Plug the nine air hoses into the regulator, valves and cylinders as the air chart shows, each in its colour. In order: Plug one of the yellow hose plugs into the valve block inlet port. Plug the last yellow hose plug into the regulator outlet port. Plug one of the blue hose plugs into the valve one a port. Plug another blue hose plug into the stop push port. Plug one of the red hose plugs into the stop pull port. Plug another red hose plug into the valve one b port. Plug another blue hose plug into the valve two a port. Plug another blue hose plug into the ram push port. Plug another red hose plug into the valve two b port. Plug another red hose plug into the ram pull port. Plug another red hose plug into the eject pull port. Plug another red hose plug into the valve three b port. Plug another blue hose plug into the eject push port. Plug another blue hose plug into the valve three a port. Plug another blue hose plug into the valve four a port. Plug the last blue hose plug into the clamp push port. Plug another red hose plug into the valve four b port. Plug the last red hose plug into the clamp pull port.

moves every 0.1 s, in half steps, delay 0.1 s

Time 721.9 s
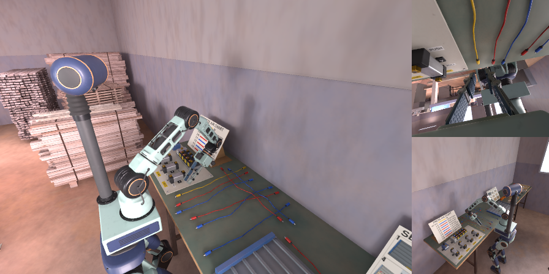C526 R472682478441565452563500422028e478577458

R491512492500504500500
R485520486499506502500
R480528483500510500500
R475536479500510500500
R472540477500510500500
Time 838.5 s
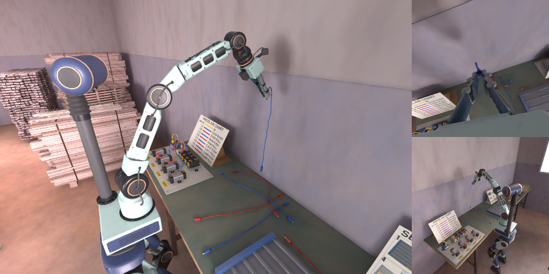C526 R569553469557578527543500410012e457544428

hold
hold
hold
hold
hold
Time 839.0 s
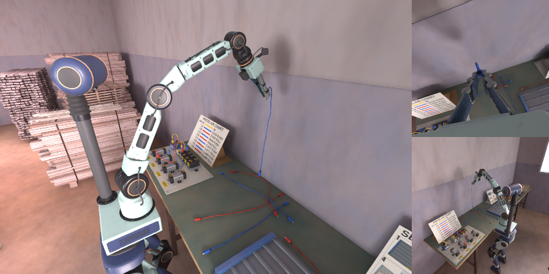C526 R569553469557578527543500410012e457544428

hold
hold
hold
hold
hold
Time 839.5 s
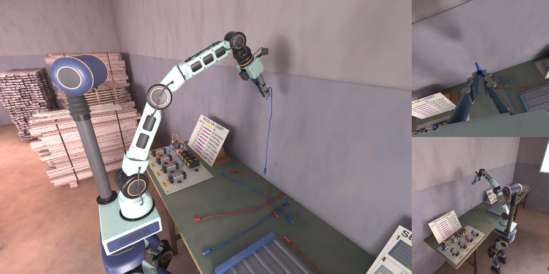C526 R569553469557578527543500410012e457544428

hold
hold
hold
hold
hold
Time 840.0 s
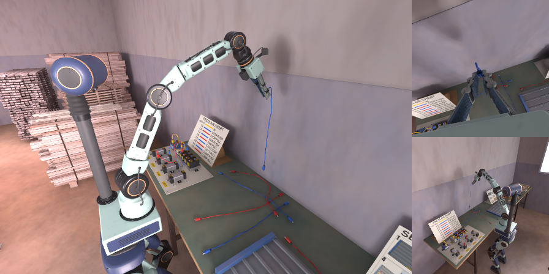C526 R569553469557578527543500410012e457544428

hold
hold
hold
hold
hold
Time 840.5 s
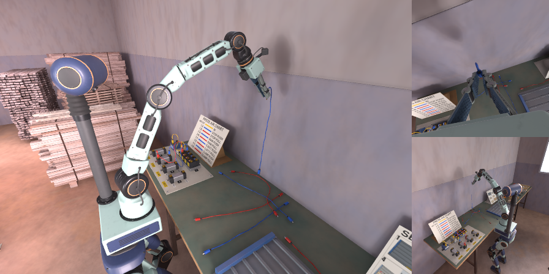C526 R569553469557578527543500410012e457544428

hold
hold
hold
hold
hold
